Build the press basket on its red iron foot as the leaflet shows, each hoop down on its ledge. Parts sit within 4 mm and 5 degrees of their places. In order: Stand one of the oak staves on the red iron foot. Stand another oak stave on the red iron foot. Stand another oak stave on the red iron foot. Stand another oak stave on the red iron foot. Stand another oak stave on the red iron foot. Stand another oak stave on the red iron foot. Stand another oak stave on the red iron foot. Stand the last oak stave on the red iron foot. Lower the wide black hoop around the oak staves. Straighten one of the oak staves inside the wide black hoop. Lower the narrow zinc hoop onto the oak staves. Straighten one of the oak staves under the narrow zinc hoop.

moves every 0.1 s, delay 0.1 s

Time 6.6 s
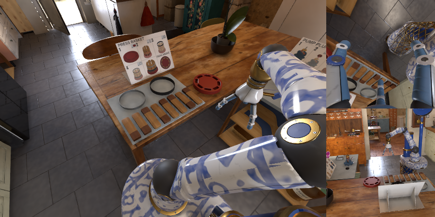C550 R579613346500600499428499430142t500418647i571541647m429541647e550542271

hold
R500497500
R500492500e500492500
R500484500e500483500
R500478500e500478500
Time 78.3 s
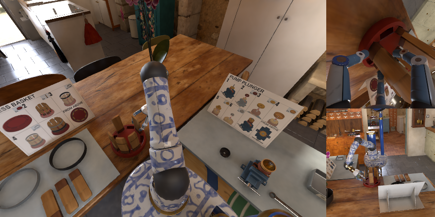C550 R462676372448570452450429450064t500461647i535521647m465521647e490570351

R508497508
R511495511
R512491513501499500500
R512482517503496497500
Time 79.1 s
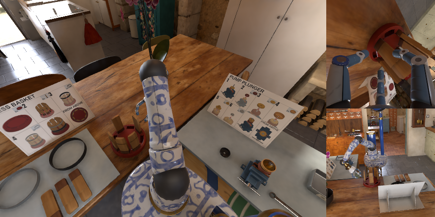C550 R468659383464580453451440437064t500461647i535520647m465520647e486561344

R468449481517481487500
R462461466518483489500
R459474455518484491500
R459485449517486493500
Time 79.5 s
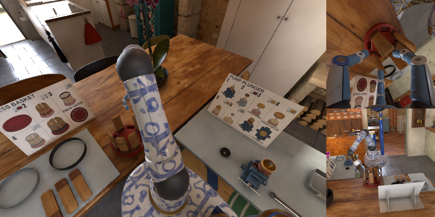C550 R457642376487594467460465415064t500461647i535520647m465520647e480546326

R460494447517487494500
R461500446516487495500
R462504446516487496500
R462508447517486498500
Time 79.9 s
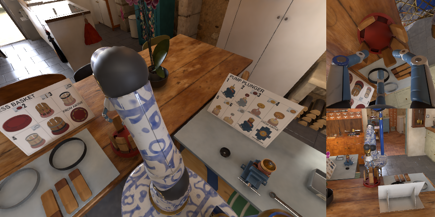C550 R438639351501600495479495402064t500461647i535520647m465520647e479533299

R462511447518484500500
R463515449519482502500
R463519451520480504500
R464523453521478505500
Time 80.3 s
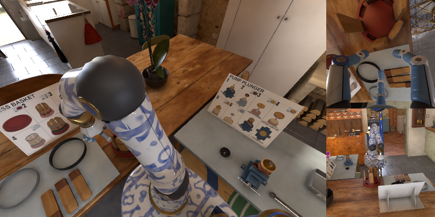C550 R423644333500598520500520402064t500461647i535520647m465520647e478532290

R465526455521476507500e472509464
R465530457521475508500e464516451
R466533458521476508500e460526438
R468536460520477509500e460536433
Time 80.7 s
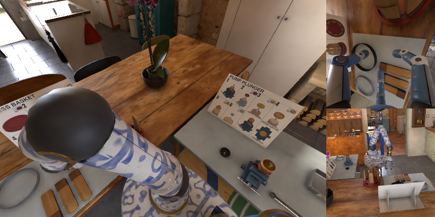C550 R405657312476584548532554422064t500461647i535520647m465520647e462539267

R470537464519478509500e463543441
R475536472515482508500e466543458
R481534480510486507500e470540474
R489529489506491505500
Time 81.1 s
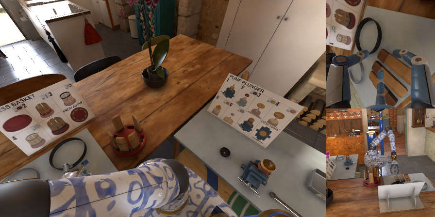C550 R392672297452568556544574449064t500461647i534520647m465520647e448557248

R495521497503495504500
R499511501
hold
hold
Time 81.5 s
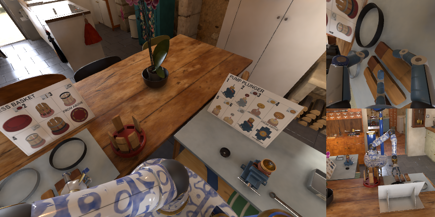C550 R390680294445563554544577454064t500461647i534520647m465520647e443563246

hold
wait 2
R500499502
R499499502
hold
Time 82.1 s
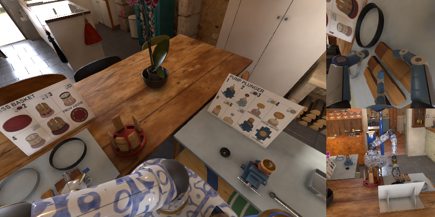C550 R389680295445563554544577454064t500461647i534520647m465520647e443563247

hold
hold
R500509499
R499518499
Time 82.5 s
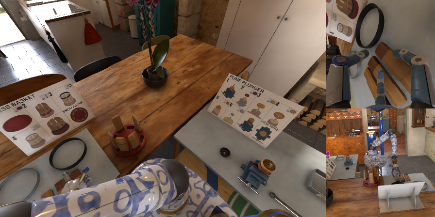C550 R389681295445563554544577454064t500461647i534520647m465520647e442564247

R499517499
R500511499
R502506501
R503504503m500501500
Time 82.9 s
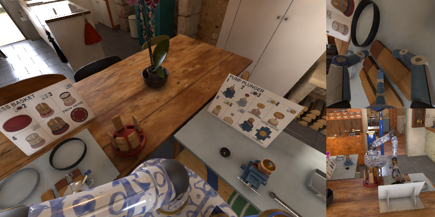C550 R389686294445563554543578454063t500461647i534520647m466518647e439568246

R504503505m500503500
R505503506
R504503505501500499500m501505500
R504503504
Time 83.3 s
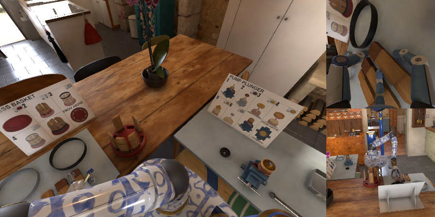C550 R390687296445563554543577454063t500461647i534520647m465517646e438569248

R502503502m501505500
R500502501
hold
hold
R499501500t500503500i498499500m502500501
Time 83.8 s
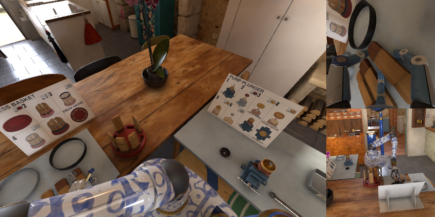C550 R391688297445563554544577454063t500461647i534520647m466520646e437570248

R499502499t500508500i493496500m506496501
Rt500512500i490494500m509494500
R499502500t500504500i496498500m504498500
Rt500501499i495498498m505498498
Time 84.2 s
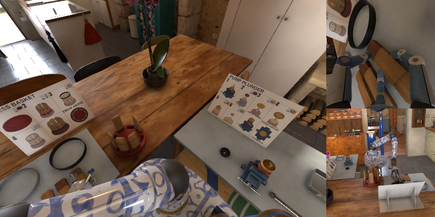C550 R391689296445563554544577454050t500470647i530516647m470516647e437570247

R500499500t500505497i487494495m513494495
R500493500t500512494i480490491m520490491
R501483500t500511495i479490491m521490491e510486499
R502471502499503502500i480493492e518475501
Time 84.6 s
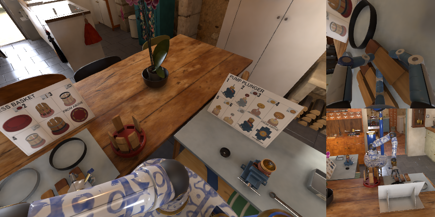C550 R391687296445563554544577454041t500478642i529511645m471511645e438570247

R505461505497508503500t500502500i480495493m520495493e525466505
R510457509493517506500t500500501e530461509
R515457511489524509500e532462513
R518462512487528511500
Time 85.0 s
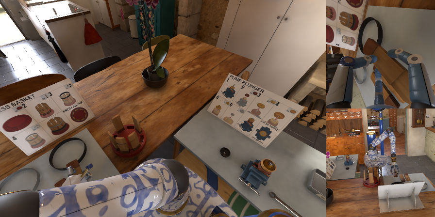C550 R394670299451564559530576442037t500481641i529510644m471509645e448556250

R520467511486529511500
R521470509485530511500
R522472508484530511500
R523471508484529511500
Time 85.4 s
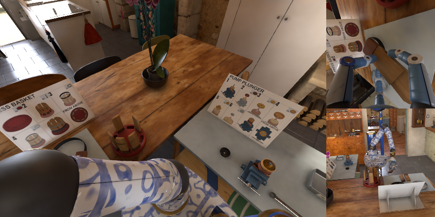C550 R404656304465571561488562422037t500481642i529509644m471509645e461542258

R524470510484529511500
R527468513485529511500
R530465517486530511500
R535464522487531509500
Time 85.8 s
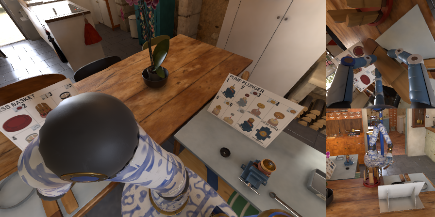C550 R416643309477580556447538424037t500481642i529509644m471509645e479532271

R539466528489532506500
R541471534492533501500
R540477537496534495500
R533483537500532487500
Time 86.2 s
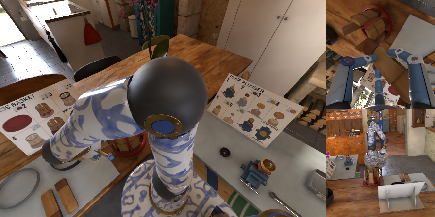C550 R436629323501587549412524459037t500481642i530509644m471509645e500528283

R524487536501530481500
R514489537500526476500
R507490540497522473500e420521494
R499492545489514474500
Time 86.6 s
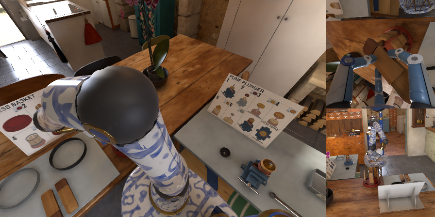C550 R444624337541582541413549489037t500481642i530509644m471509645e484530281

R494494549480506479500
R495498551473499487500
R497501549469493495500
R500502544469489503500
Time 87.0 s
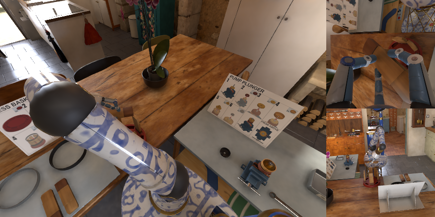C550 R443622356564576511428565475037t500481642i529509644m471509645e455544291

R502504541470487508500
R503508538471485511500
R504512535472484513500
R506515531474484516500
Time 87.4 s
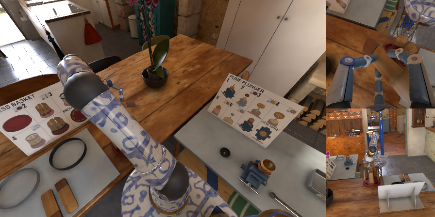C550 R443625372556582486431536437037t500481642i529509644m471508645e452554314

R506519527475484518500
R506524523476484519500
R504529519477484520500
R503534513478485522500
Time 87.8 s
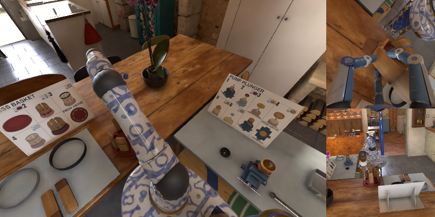C550 R445636384538584462449485416037t500481642i529509644m471508644e459569337

R503537509479487524500
R502539504479488525500
R501540501480489525500e517539526
R500538497483492524500e515535521
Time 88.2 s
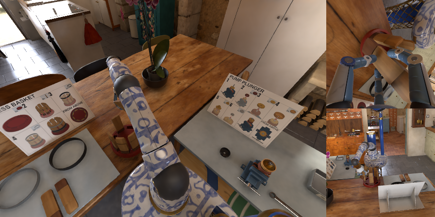C550 R446652386517579441477444420037t500481642i529509644m471508644e467586351

R499533494487495520500
R499525493491497514500
R499517493495499508500
R499509495
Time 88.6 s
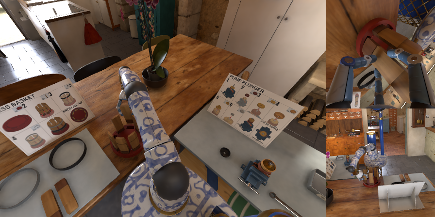C550 R445663383505571430495430429037t500481642i529509644m471508644e471594355

hold
hold
hold
hold
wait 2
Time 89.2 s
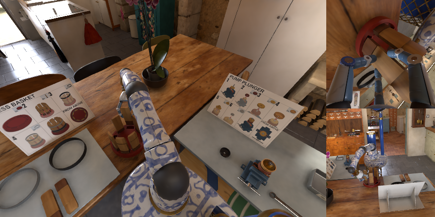C550 R445664382504571430496430429037t500481642i529509644m471508644e472594356

R501500499
hold
hold
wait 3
R500503494500499501500
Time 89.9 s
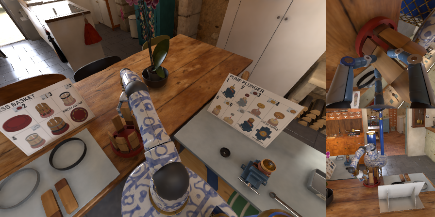C550 R445664382504571430496430429037t500481642i529509644m471508644e472594355

R500508489499498502500
R499510490
R499511495500499501500
R500511498
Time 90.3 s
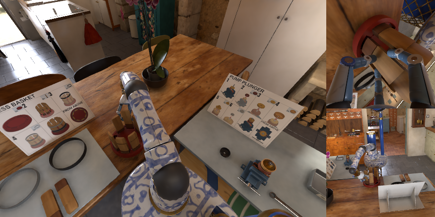C550 R445668379504570429498429429037t500481642i529509644m471508644e471592355

R501511500
R500510501
R500509500
hold
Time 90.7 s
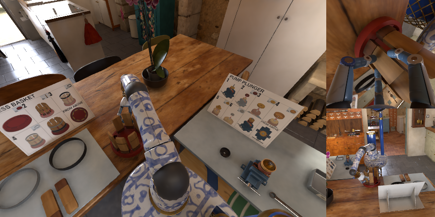C550 R445673379504571429499429429037t500481642i529509644m471508644e471595356

R500501500
hold
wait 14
Ri481496494m519496494
R500500501t500495501i486499496m513499496
